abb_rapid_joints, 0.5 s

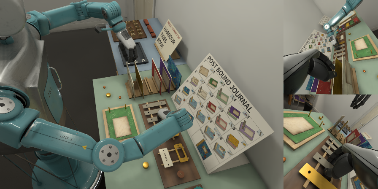R joints 71 28 -59 55 96 -76 -74, 586 -178 21, 0 0 -100, 0 100 0, 20, tips 15 29 124, 21 63 126, 4 65 125. L joints 88 45 -66 113 82 -71 10, 492 111 208, 0 0 -100, -57 82 0, 6, tips 15 -36 125, 21 -57 125, 4 -57 125. Torso joints 258. Base. Camera 368 -622 781, 17 65 -74, 97 -25 1
T_ROB_R: MoveAbsJ [71.4,27.5,-59.2,54.8,95.6,-76.5,-73.9], vmax, fine, tool0;
T_ROB_R: g_MoveTo 20.3;
T_ROB_R: Set_thumb [14.9,28.6,124.1];
T_ROB_R: Set_index [21.2,63.1,125.5];
T_ROB_R: Set_middle [4.0,64.5,124.9];
T_ROB_L: MoveAbsJ [87.9,45.2,-66.2,112.6,81.8,-70.7,10.0], vmax, fine, tool0;
T_ROB_L: g_MoveTo 5.9;
T_ROB_L: Set_thumb [14.9,-36.1,124.5];
T_ROB_L: Set_index [21.0,-56.7,125.0];
T_ROB_L: Set_middle [4.2,-57.4,125.1];
Set_torso [258.5];
Set_base [0.0,0.0,0.0];

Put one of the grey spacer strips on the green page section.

T_ROB_R: MoveAbsJ [72.9,29.7,-58.4,59.1,95.9,-78.7,-70.4], vmax, fine, tool0;
T_ROB_R: g_MoveTo 5.3;
T_ROB_R: Set_thumb [15.7,37.8,121.9];
T_ROB_R: Set_index [20.9,55.1,123.5];
T_ROB_R: Set_middle [3.9,60.5,123.9];
T_ROB_L: MoveAbsJ [87.9,45.2,-66.2,112.7,81.8,-70.7,10.0], vmax, fine, tool0;
T_ROB_L: g_MoveTo 6.0;
T_ROB_L: Set_thumb [14.7,-36.2,125.0];
T_ROB_L: Set_index [21.5,-57.0,124.7];
T_ROB_L: Set_middle [4.2,-57.5,124.8];
Set_base [0.0,0.1,0.0];
